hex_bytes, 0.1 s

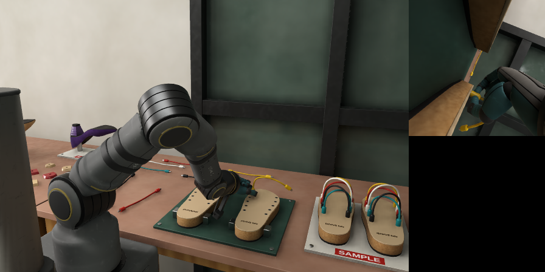R 148 408 906, 87 44 23, -22 -7 97, 0, tips 14 30 90, 15 47 92, 5 38 53. Base. Camera 454, 0 26 97, 100 1 0

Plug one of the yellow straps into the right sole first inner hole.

808801806800800800FFF800800800800800800800800800800800800
